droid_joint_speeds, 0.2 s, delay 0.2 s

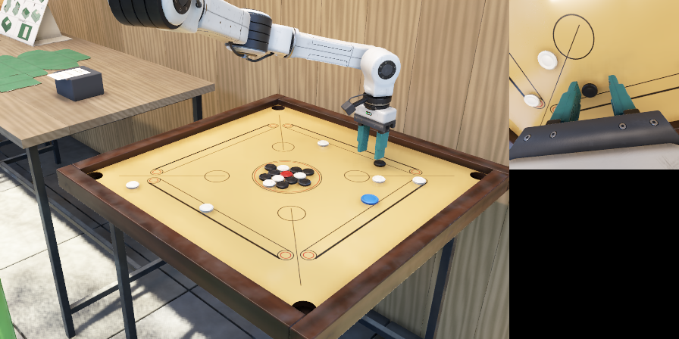R joints -27 69 92 55 -73 -77 -26, 913 -63 45, 0 0 -100, 7 100 0, 46. Torso joints 432. Base. Camera -151 -767 626, 60 65 -46, 73 -68 0

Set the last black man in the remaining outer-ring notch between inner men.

[0.10, -0.01, -0.03, -0.16, 0.01, 0.03, -0.05, 0.51, 0.000, 0.000, 0.000, 0.00]
